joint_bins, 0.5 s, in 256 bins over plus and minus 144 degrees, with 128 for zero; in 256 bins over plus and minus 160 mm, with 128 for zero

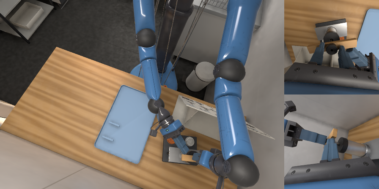R joints -31 41 44 89 -24 149, 710 262 1117, 58 81 -7, 37 -34 -87, 0. L joints 10 63 44 0 -107 166, 724 326 1141, 0 -1 -100, -8 -100 1, 40. Torso joints 778. Base. Camera 768 49 1761, -32 -7 -95, -37 93 6

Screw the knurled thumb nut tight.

128 128 128 128 128 128 0 128 128 128 128 128 128 1 128 128 128 128
